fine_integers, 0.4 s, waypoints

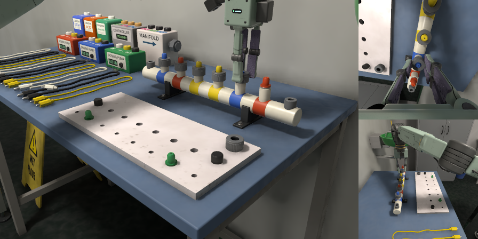R 782 -221 905, 0 0 -100, 97 22 0, 29. Base. Camera 252 -593 1099, 62 66 -43, 72 -69 -2
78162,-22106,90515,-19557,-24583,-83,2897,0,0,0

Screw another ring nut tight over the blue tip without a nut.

78192,-22094,90357,-19555,-24572,-48,2191,-16,15,2
